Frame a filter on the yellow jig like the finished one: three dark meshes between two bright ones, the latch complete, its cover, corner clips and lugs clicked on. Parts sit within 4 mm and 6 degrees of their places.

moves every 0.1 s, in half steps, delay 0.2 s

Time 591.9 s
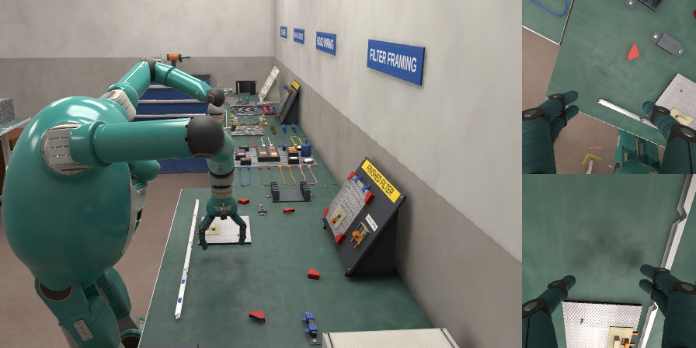C517 R472655578499600500402499480089t500444646i512550647m488550647e467561514 L456626694500600500553500415088t500556646i512451646m488450647e391545723

R595498459502486492500t500508499i500487484m500487484 L483532489502416501500t500491499i500512487m500513485
R595500456502486492500t500509496i500489488m500489488 L483532489502414501500t500491495i500511490m500511488
R594498458502486492500t500509492i500489493m500490493e495506488 L483532489501416498500t500491492i500510496m500510494
R596498457502486492500t500509489i500490498m500490498 L482534488501416498500t500490488i500509498m500510498
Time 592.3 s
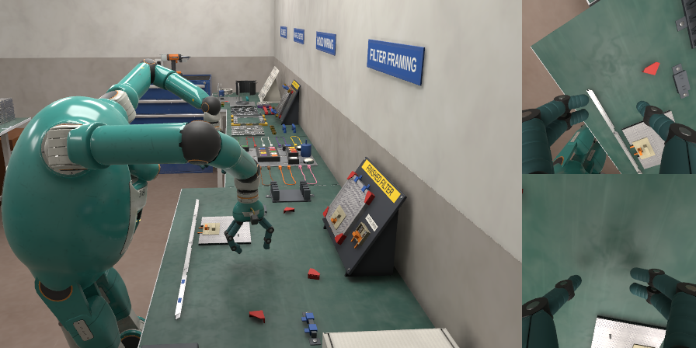C517 R492655569504600501405504470063t500453645i512534635m488533635e465562507 L453633692500600500593500462062t500547645i512468633m488467634e391546724

R595498459502486492500t500512487i500494499m500494499 L482532488500416500500t500488488i500506500m500505500
R594502458502486492500t500510491i500495500m500495500 L482534488500416500500t500490492i500505500m500505500
R591498458502486492500t500508495i500496500m500496500 L483532489500416500500t500492496i500503500m500504500
R584498464502486492500t500506499 L483532489500414500500t500494499m500503500
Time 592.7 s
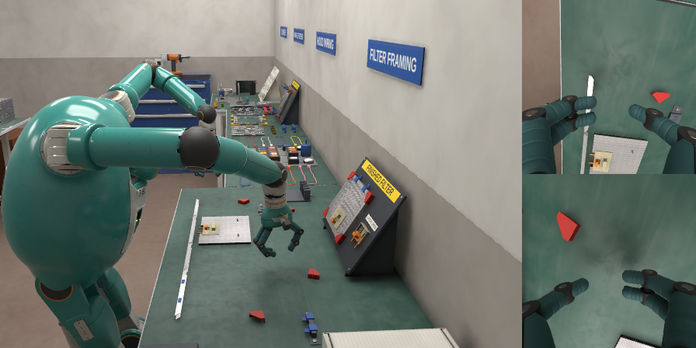C517 R513655559508600504409509460040t500467632i512524631m488524631e465565505 L449640689500600500597500524038t500533632i512477631m488477631e392547724

R563500473501490494500t500505500 L483532489500414500500t500495500
R542500482502494496500i500500499m500500499 L483532489500416500500t500496500
R519500490t500504499i500498499m500498499 L482532488500416500500t500494498i500503499m500502499
Rt500503500i500499500m500499500 L482530490500418500500t500497500i500501500m500501500
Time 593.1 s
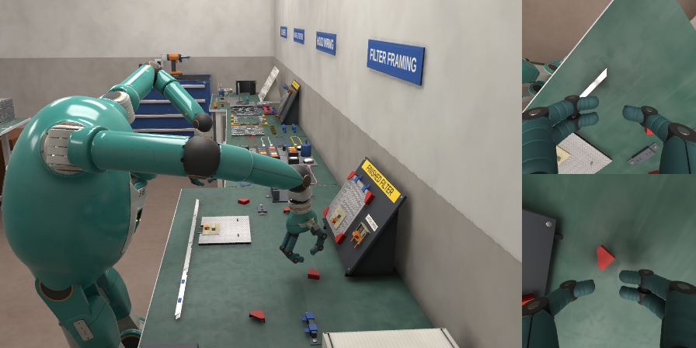C517 R529655553512599507413513453029t500475629i512520631m488520631e466570507 L446647687500600500565500576028t500525630i512480631m488480631e394549724

R500498500t500502499i500498500m500498500 L485526490500428500500t500497499i500503499m500503499
Rt500505498i500495499m500495499 L489522492500440500500t500500501i500499500m500499500
Rt500501500i500501500m500501500 L492518493500454500500
L493512496500468500500
